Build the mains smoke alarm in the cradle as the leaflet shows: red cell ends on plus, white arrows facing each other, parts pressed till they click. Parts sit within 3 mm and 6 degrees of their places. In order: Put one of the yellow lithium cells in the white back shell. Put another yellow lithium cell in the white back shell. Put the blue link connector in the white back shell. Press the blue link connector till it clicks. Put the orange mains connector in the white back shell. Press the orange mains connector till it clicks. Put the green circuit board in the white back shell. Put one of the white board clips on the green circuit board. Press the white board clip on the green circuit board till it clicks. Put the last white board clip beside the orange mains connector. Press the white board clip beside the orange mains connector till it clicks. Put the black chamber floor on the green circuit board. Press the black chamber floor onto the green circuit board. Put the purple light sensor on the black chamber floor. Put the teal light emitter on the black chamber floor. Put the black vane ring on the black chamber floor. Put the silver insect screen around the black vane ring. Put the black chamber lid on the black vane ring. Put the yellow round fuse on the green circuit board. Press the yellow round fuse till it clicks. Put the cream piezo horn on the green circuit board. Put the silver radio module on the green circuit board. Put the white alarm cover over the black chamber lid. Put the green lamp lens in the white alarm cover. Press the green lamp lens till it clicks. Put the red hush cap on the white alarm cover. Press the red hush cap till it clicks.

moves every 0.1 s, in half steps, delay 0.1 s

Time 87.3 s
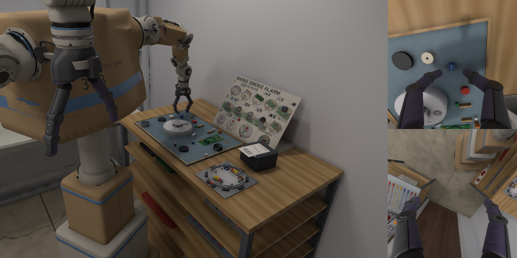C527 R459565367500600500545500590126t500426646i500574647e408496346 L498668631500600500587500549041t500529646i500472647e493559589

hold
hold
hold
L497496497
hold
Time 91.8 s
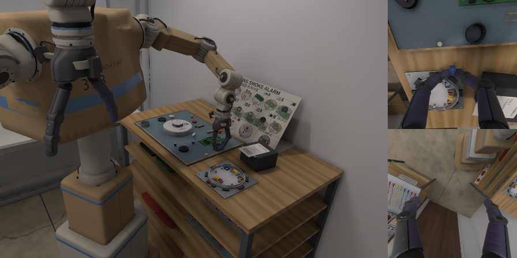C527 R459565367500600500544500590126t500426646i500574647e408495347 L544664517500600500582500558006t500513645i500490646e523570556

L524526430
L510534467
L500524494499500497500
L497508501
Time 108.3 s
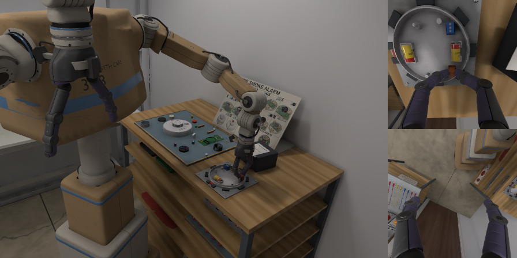C527 R459565367500600500544500590126t500426646i500574647e408495346 L561673489500600499580500560006t500511645i500488646e529575523

L499494502503500499500
Lt500487494i500523488
hold
L497502501
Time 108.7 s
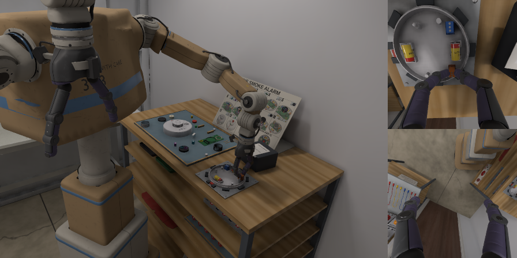C527 R459565367500600500544500590126t500426646i500574647e408495347 L561673489500600500580499560006t500511645i500488646e529575523

L497506501
L499508502
L499496502
hold
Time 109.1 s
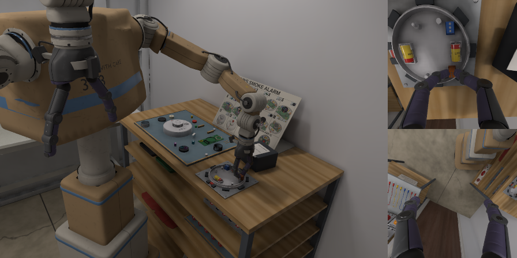C527 R459565367500600500544500590126t500426646i500574647e408495347 L561673489501600501580499560006t500511645i500488646e529575522

hold
L497496501
hold
hold
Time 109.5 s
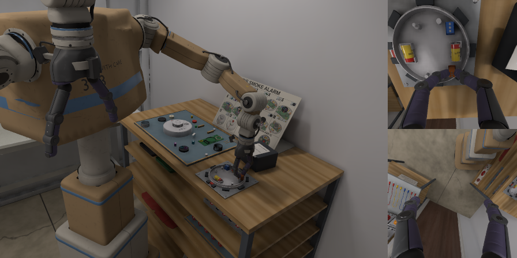C527 R459565367500600500544500590126t500426646i500574647e408495347 L561673489500600501580499560006t500511645i500488646e529575522

hold
L499494502497500501500
L499494502497498501500
hold
L497498501
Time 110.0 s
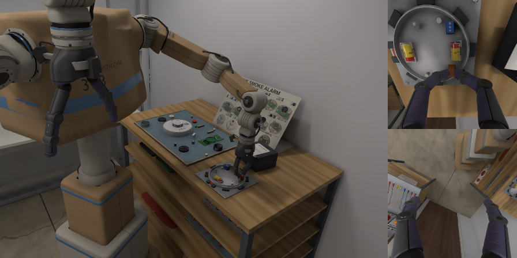C527 R459565367500600500544500590126t500426646i500574647e408495347 L561673489500600499580501560006t500511645i500488646e529575523

L497504501
L497508501
L497496501
hold
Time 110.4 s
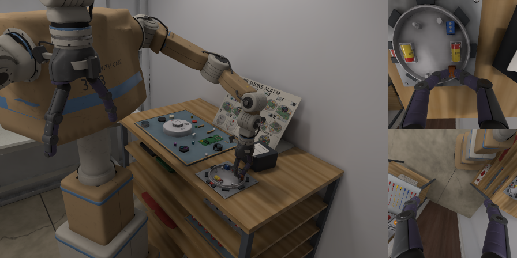C527 R459565367500600500544500590126t500426646i500574647e408495347 L561673489500600500580500560006t500511645i500488646e529575523

L499496502
hold
hold
hold
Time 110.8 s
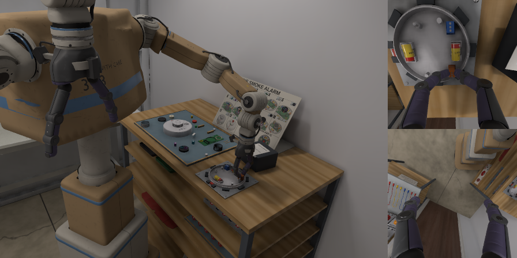C527 R459565367500600500544500590126t500426646i500574647e408495347 L561673489500600499580500560006t500511645i500488646e529575523

hold
L497498503495500496500
L496498505490500492500
L495498507486500491500
L495498507485500490500
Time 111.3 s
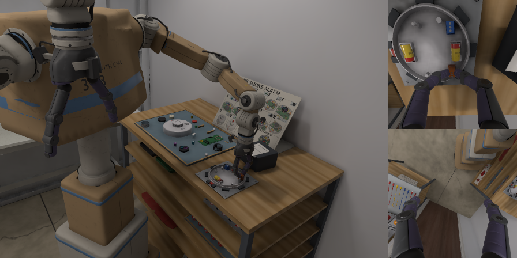C527 R459565367500600500544500590126t500426646i500574647e408495346 L561673489504600495580500560006t500511645i500488646e528576531

L496502505
L497506503
L497508501498500499500
L498496499500500500500
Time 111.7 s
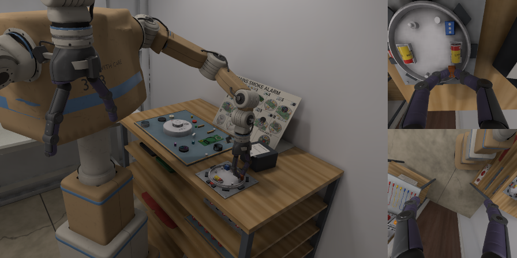C527 R459565367500600500544500590126t500426646i500574647e408495347 L560674490507599489580500560006t500510645i500488646e527577535

hold
L499498502
hold
hold
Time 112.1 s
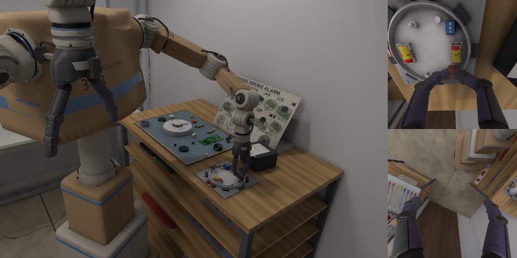C527 R459565367500600500544500590126t500426646i500574647e408495347 L560673490507599490580501560006t500511645i500488646e527576535

hold
Lt500491496i500518492
Lt500497499i500506498
Lt500501500i500499500
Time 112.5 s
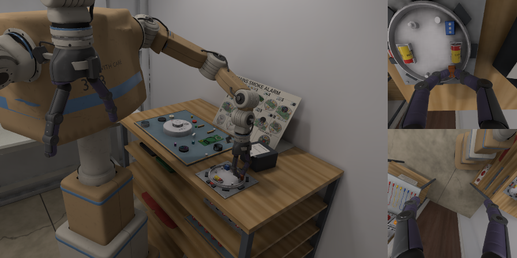C527 R459565367500600500544500590126t500426646i500574647e408495347 L560673490507599490580501560006t500511645i500488646e527576535

Lt500503500i500497500
L497498501498500499500t500504500i500498499
hold
Lt500504501
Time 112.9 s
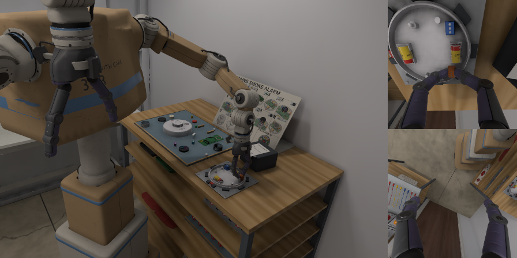C527 R459565367500600500544500590126t500426646i500574647e408495347 L560673490507599489580501560011t500512644i500484646e527577536

Lt500504501
L499496502502500501500t500505501
L503486499512500507500
L504476495520500514500t500505502
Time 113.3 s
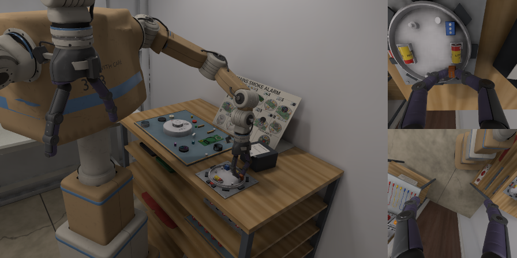C527 R459565367500600500544500590126t500426646i500574647e408495347 L560673490506599491580501560013t500513644i500484646e528576532

L500478494515500510500
Lt500500501i500499501
hold
hold
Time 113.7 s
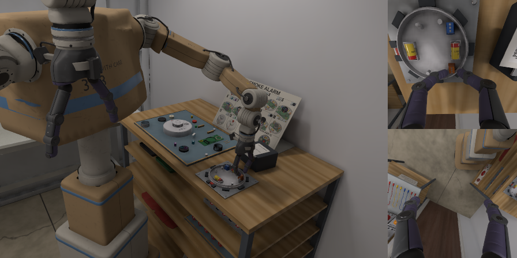C527 R459566367500600500544500590126t500426646i500574647e408495347 L561670489501600499580500560017t500518646i500484646e529574525

L497498501t500495500i500505500
Lt500494500
L498500499t500494500i500505500
Lt500494500i500505500
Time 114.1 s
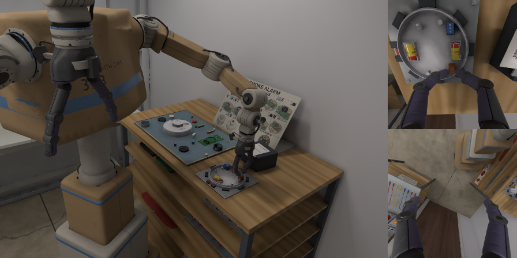C527 R459565367500600500544500590126t500426646i500574647e408495347 L561670489501600499580500560008t500512646i500487647e529574525

L496500500t500495500i500505500
L495504502t500495500i500506500
L497508503t500499500i500503500
L497512503t500485492i500521489
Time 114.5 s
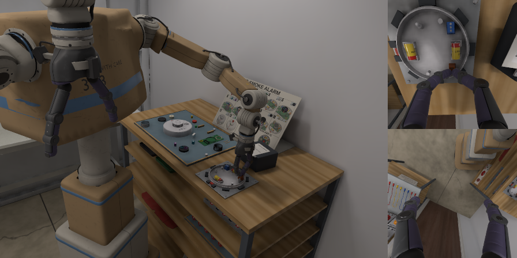C527 R459565367500600500544500590126t500426646i500574647e408495346 L561671489501600499580500560000t500507647i500491647e529575525

L497516503t500473483i500538474
L499518504t500466474i500547459
L496518505t500466475i500547460
L496516505
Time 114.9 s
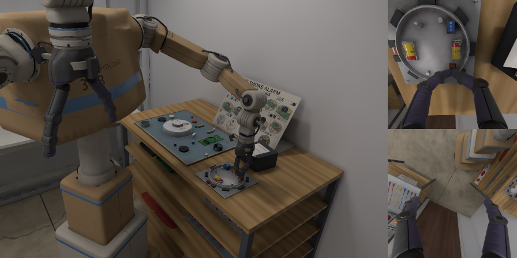C527 R458565367500600500545500590126t500426646i500574647e408495346 L561671489501600499580500560000t500505645i500493646e529575523

L496508505
L496500505
hold
L496498505
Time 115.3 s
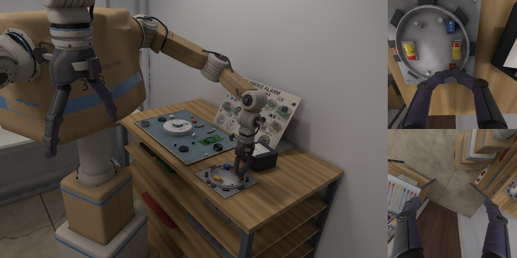C527 R459566367500600500545500590126t500426646i500574647e408496347 L561671489501600499580500560000t500505645i500493646e529575524

hold
hold
Li500546461
L497498503502500501500t500478485i500534475
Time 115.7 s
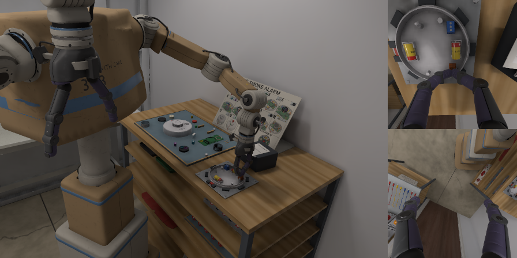C527 R459565367500600500544500590126t500426646i500574647e408495347 L561671489501600499580500560000t500505645i500493646e529575525

Lt500504497i500504494
Lt500523500i500480500
L499498502t500526501i500475501
Lt500519502i500477503
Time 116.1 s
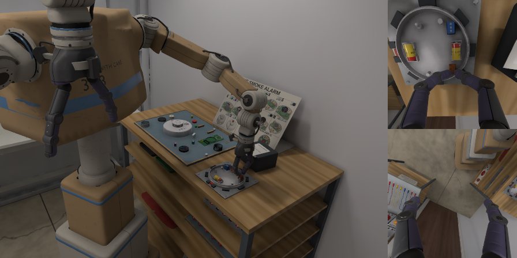C527 R459565367500600500544500590126t500426646i500574647e408495346 L561672489500600500580500560028t500524645i500480645e529575524

Li500490501
hold
L495492502
L493474508500504500500
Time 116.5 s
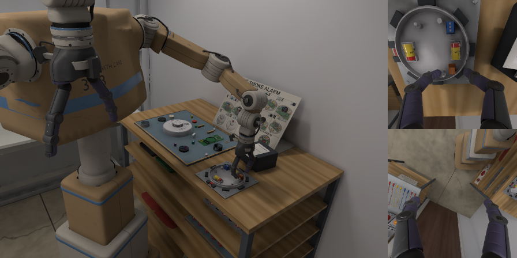C527 R459565367500600500544500590126t500426646i500574647e408495347 L561672489500600500580500560045t500531646i500470646e529575524

L488458519500508500500
L473460550500520500500
L455472584500532500500
L447486606499540502500
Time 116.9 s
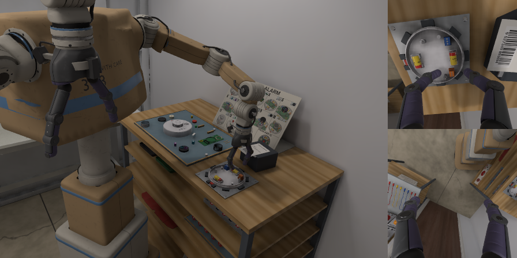C527 R459565367500600500544500590126t500426646i500574647e408495346 L555664499501600500587499549045t500531646i500470646e529571540

L445492618499544502500
L448496619501542503500
L453498619501542503500
L457498620499544502500
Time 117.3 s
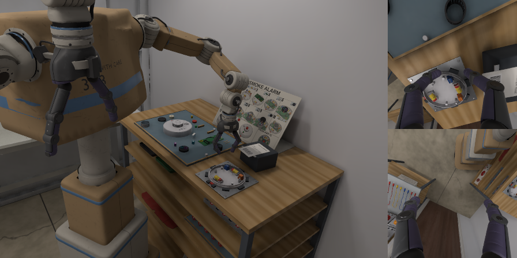C527 R459565367500600500545500590126t500426646i500574647e408495347 L545663525500600500598500518045t500531646i500470646e520566563

L463498621500542500500
L468498625500542500500
L472500624500544500500
L478506620500542500500
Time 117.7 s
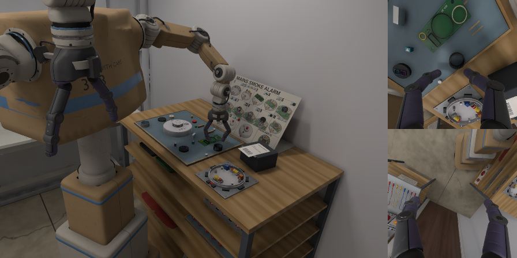C527 R459565367500600500545500590126t500426646i500574647e408496347 L538664551500600500599500486045t500531646i500470646e508558580

L483516611500538500500
L489526573500528500500
L493532536501516498500
L496520511501506498500
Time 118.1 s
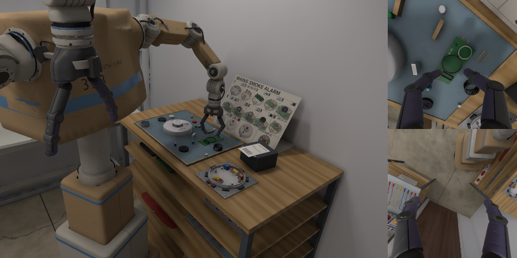C527 R459565367500600500545500590126t500426646i500574647e408496347 L536668567500600500594500466045t500531646i500470646e504556583

L497504501
hold
hold
hold
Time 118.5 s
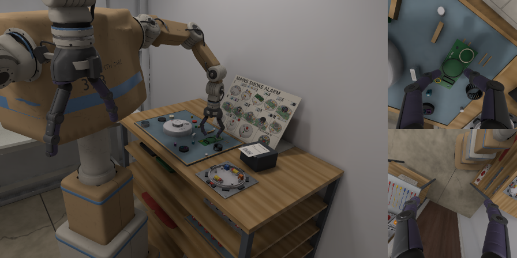C527 R459565367500600500544500590126t500426646i500574647e408496346 L535670568500600500594500465045t500531646i500470646e504557583

hold
L499498497
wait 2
L497496497
hold
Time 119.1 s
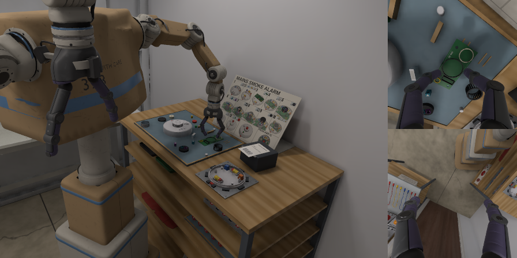C527 R459565367500600500544500590126t500426646i500574647e408496347 L536671568500600500594500465045t500531646i500470646e504557583

L498496499
L498498499
L497502497503498497500
L495504496
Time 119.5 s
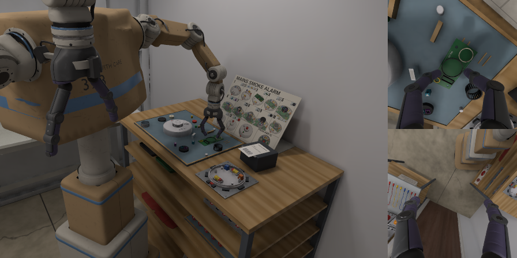C527 R459565367500600500544500590126t500426646i500574647e408496347 L536671568501600501594499466045t500531646i500470646e504557583

L494506498501498498500
L496508499
L498508499
L498508499
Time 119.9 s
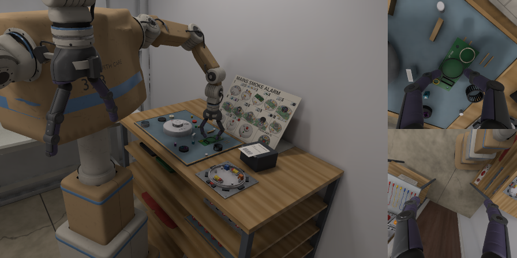C527 R459565367500600500544500590126t500426646i500574647e408496347 L536673567502600501594499467045t500531646i500470646e505559582

L498508499
L498506499
hold
L498496499
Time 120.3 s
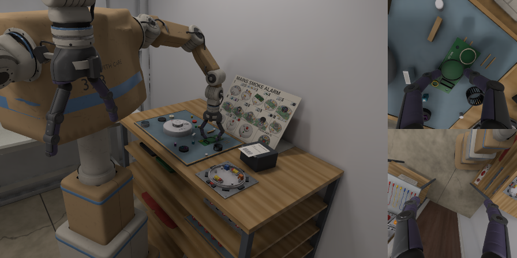C527 R459565367500600500544500590126t500426646i500574647e408495347 L536675567502600501594499467045t500531646i500470646e505560581

Lt500499500i500500501
hold
hold
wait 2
Lt500495500i500505500
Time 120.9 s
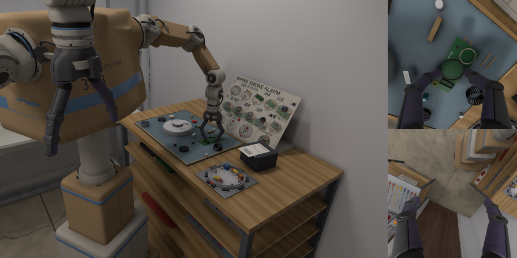C527 R459565367500600500544500590126t500426646i500574647e409495347 L536674567502600501594499467044t500530646i500470647e505560581

hold
Lt500495500i500505500
Lt500495500i500499500
Lt500495500i500499500
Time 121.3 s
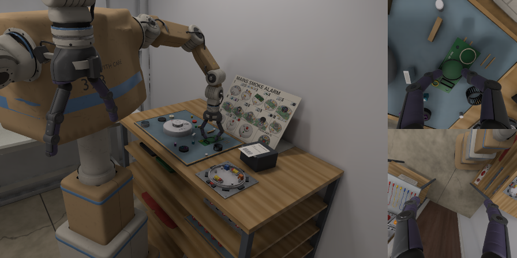C527 R459565367500600500544500590126t500426646i500574647e408495347 L536674567502600501594499467035t500523646i500472647e505559582

Lt500495500
Lt500498500
L496500500t500496499i500508498
Lt500492497i500516496
Lt500488495i500521493
Lt500487495i500520494
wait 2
L496472499
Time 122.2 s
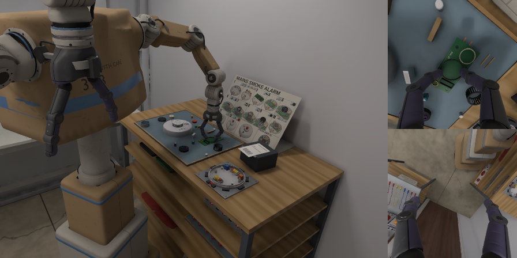C527 R459565367500600500544500590126t500426646i500574647e408495347 L536674567502600501594498467033t500522646i500473646e505559582

L495448496500498500500
L495446474500482500500
L492460448500466500500
L494472425499456502500
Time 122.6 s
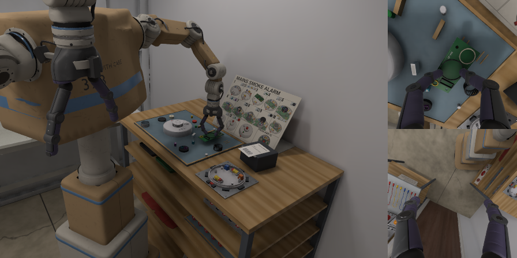C527 R459565368500600500544500590126t500426646i500574647e408495347 L535666564502600502597498475033t500522646i500473646e504555584

L496484415499450502500
L498490414499450502500
L498494414499450502500
L501494413500450500500
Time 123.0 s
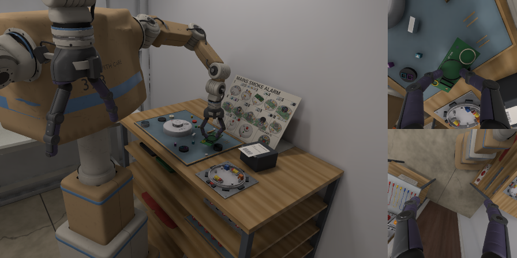C527 R459565367500600500545500590126t500426646i500574647e409495347 L535663548501600501600499507033t500522646i500473646e508558580

L503496413500450500500
L509496409500448500500
L511496414500450500500
L514496413500450500500
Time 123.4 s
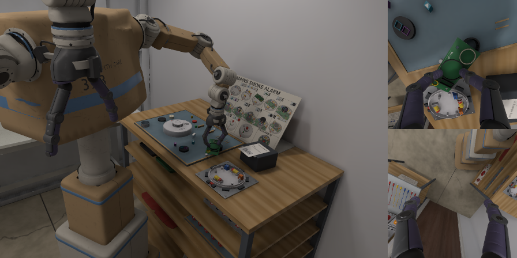C527 R459565367500600500544500590126t500426646i500574647e408495347 L536663529500600501590499543033t500522646i500473646e516565569

L516496414499448502500e538520427
L519496417498450499500e534514427
L521498416498450499500e532510422
L523502417500450500500e529508419
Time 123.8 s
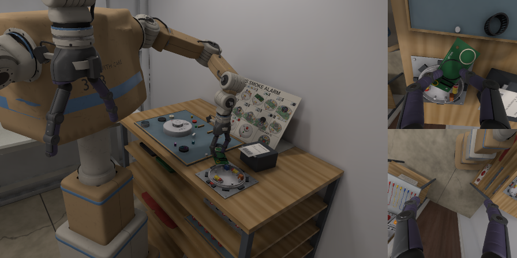C527 R459565367500600500544500590126t500426646i500574647e408495347 L541663508499600501564500577033t500522646i500473646e525571551

L524508419500450500500
L518518441499460497500
L513524460499472497500
L505518482499484497500
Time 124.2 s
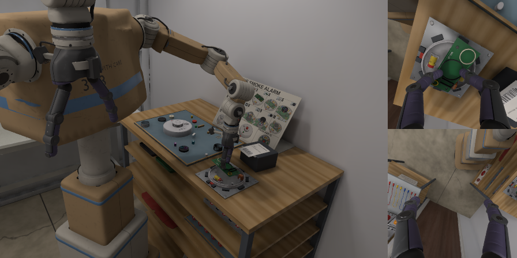C527 R459565367500600500544500590126t500426646i500574647e408496347 L546665494499600500538500592033t500522646i500473646e528573539

hold
hold
hold
hold
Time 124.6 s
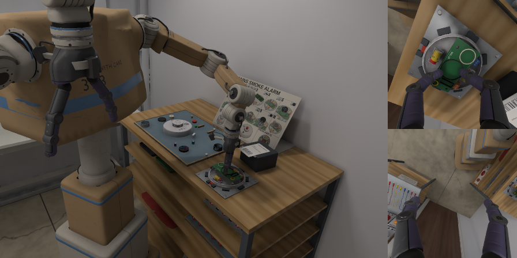C527 R459565367500600500544500590126t500426646i500574647e408496347 L547668492500600500531500595033t500522646i500473646e528575536

hold
hold
L499498504
hold
hold
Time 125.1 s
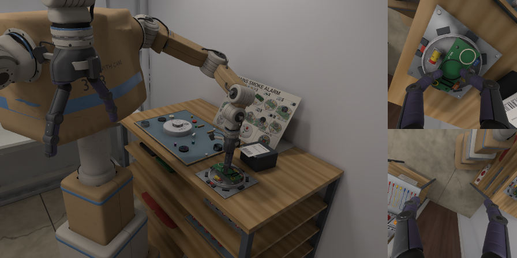C527 R459565367500600500544500590126t500426646i500574647e408496347 L547668492500600500531500595033t500522646i500473646e528575536

hold
L498498499
L498502499500498500500
L496506499500496500500
L496508500
L497508501
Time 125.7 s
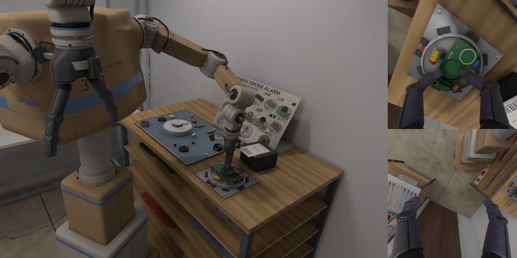C527 R459565367500600500544500590126t500426646i500574647e408496347 L547669492500600500530500595033t500522646i500473646e528576536

L497508501
L497508501
L497508501
L498508499
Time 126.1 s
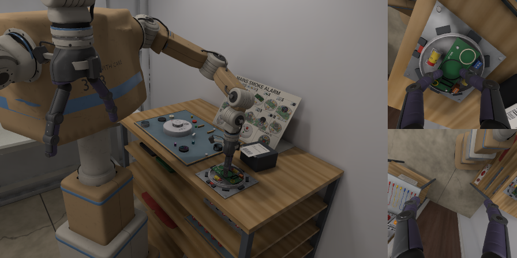C527 R459565367500600500544500590126t500426646i500574647e408496347 L547672492500600500530500595033t500522646i500473646e527577535

L497496501
L497496501
hold
hold
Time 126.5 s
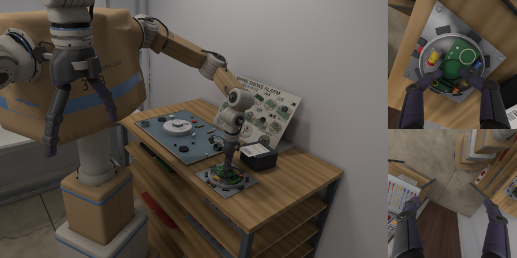C527 R459565367500600500545500590126t500426646i500574647e408496347 L547672492500600500530500595033t500522646i500473646e527577535

hold
hold
Lt500488496i500519494
Lt500493497i500513496
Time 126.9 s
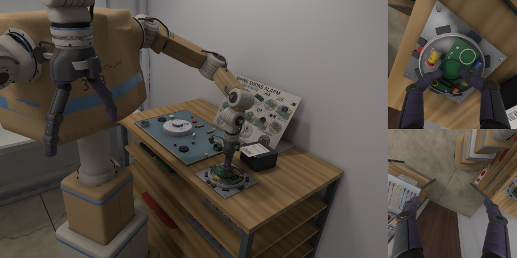C527 R459565367500600500544500590126t500426646i500574647e408496347 L547672492500600500530500595033t500522646i500473646e527577535

Lt500502500i500504499
Lt500508500i500497500
Lt500508501
Li500496501
Lt500502500
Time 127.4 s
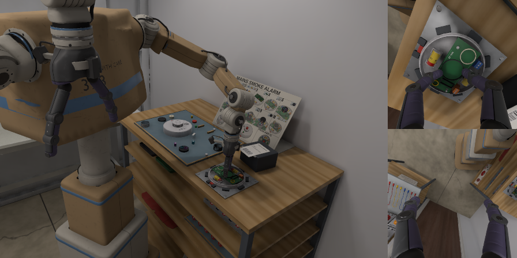C527 R459565367500600500544500590126t500426646i500574647e408496347 L547672492500600500530500595040t500529646i500472646e527577535

Li500499500
L497492501
L497474507500498500500
L498458523500494500500
L496462561500486500500
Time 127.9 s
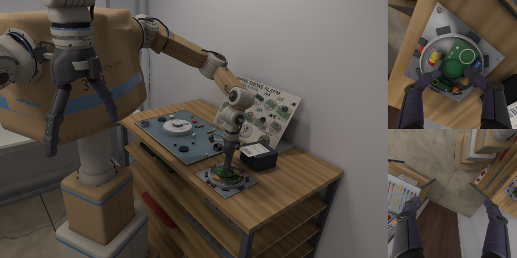C527 R459565367500600500544500590126t500426646i500574647e408496347 L547668493500600500529500596044t500531646i500470647e528575538

L495474599499478502500
L492486623499474502500
L491492631500472500500
L492496634502472501500
